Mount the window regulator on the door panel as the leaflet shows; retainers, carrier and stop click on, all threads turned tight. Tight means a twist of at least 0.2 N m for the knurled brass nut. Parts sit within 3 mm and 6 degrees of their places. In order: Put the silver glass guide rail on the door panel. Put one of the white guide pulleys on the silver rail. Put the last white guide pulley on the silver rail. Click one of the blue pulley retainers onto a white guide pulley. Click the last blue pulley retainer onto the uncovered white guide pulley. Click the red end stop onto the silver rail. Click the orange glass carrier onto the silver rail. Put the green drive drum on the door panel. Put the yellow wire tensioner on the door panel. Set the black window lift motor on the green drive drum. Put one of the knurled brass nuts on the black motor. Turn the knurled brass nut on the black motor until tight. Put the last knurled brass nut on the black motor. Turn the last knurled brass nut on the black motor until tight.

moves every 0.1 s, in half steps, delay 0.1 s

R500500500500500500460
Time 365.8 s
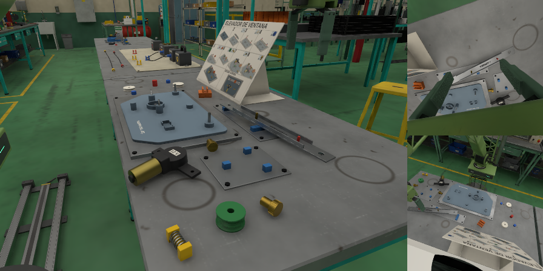C524 R561524426500600500536500407104e451431404

R496506498500508500460
R489516495501520502460
R483528493501532502460
R479536490503542501469
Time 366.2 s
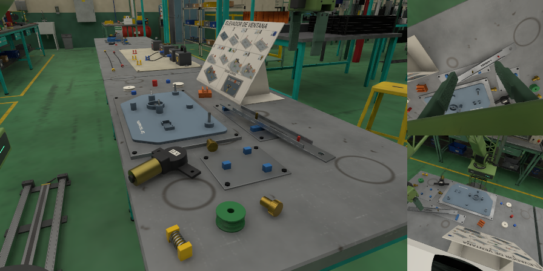C524 R559527425499600500527501404074e451431404

R474538491503548501500
R473538489502550503500
R474540491502550503500
R473540489502550503500
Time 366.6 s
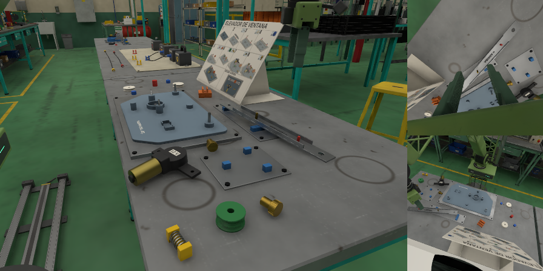C524 R554535423498600503491502400050e449429402

R472540490502552503500
R473542489502552503500
R475542488501550504500
R474540487501550504500
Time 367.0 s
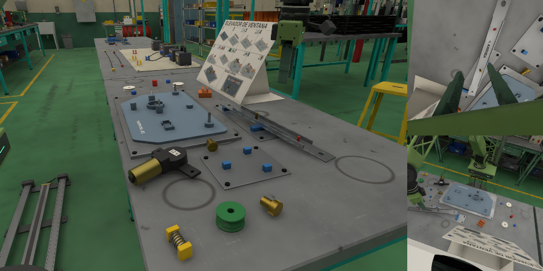C524 R548544420498600505453503412050e448428401

R473542489501550504500
R474542491502548503500
R480546492502540503500
R485548493499530503500
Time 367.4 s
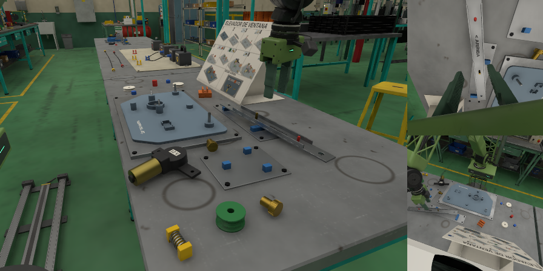C524 R542554418497600507425502434050e448428399

R491546497499518503500
R494540499501508502500
R499526498
hold
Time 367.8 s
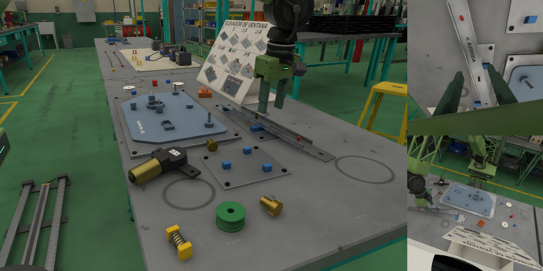C524 R540563417496600508417501444050e451431399

hold
hold
R500502500
R498510501
R499518503
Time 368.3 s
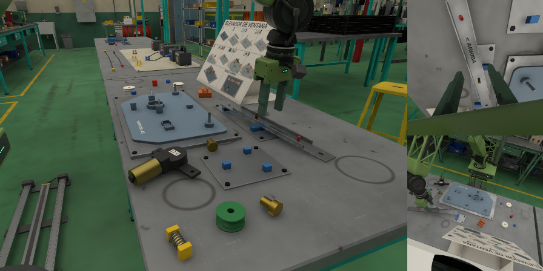C524 R540564417496600508417501444050e451431399

R499524503498500501500
R499528503
R499530503
R499528503
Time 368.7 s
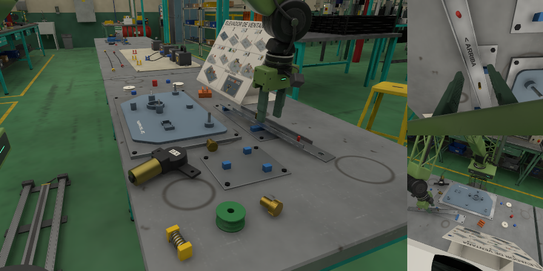C524 R540569418496600507417500444050e454433400

R498522501
R498518501
hold
R500504500
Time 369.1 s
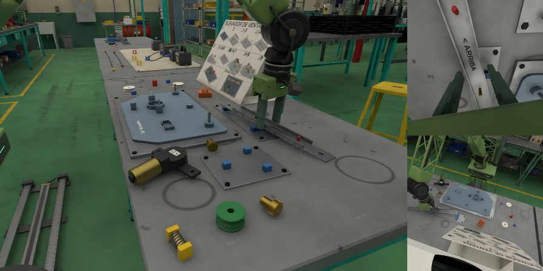C524 R540574418496600507417500444050e456436401

R500500500500500500460
R500502500500500500460
R500500500500500500460
R500500500500500500460
